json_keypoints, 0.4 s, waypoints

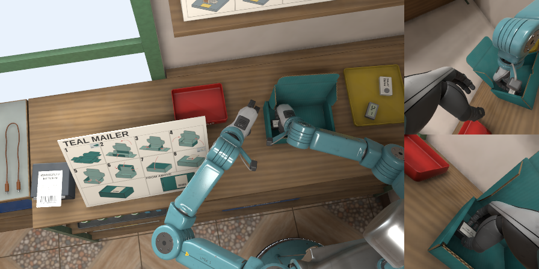R 590 63 830, 0 -1 -100, 99 -10 0, 27, tips 15 27 124, 21 69 125, 4 70 125. L 563 194 989, 28 -20 -94, -76 55 -34, 47, tips 15 -16 124, 21 -78 125, 4 -78 125. Base. Camera 160 400 2196, 30 -5 -95, -17 -99 0
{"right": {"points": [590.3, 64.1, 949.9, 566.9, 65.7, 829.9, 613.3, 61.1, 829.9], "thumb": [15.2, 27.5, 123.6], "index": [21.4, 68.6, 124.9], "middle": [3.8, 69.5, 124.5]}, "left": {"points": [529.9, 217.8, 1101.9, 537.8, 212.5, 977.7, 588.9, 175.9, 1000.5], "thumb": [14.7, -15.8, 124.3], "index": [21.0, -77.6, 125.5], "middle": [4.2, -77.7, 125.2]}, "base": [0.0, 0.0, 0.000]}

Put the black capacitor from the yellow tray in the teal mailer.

{"right": {"points": [589.9, 63.6, 949.5, 565.5, 65.6, 829.5, 614.1, 60.7, 829.5], "thumb": [15.3, 26.0, 123.7], "index": [21.1, 70.1, 124.9], "middle": [4.0, 70.6, 124.6]}, "left": {"points": [530.6, 217.2, 1100.9, 538.5, 211.8, 976.7, 589.5, 175.3, 999.5], "thumb": [14.8, -16.3, 124.3], "index": [21.0, -77.3, 125.5], "middle": [4.2, -78.1, 125.2]}, "base": [-0.4, 0.1, 0.000]}
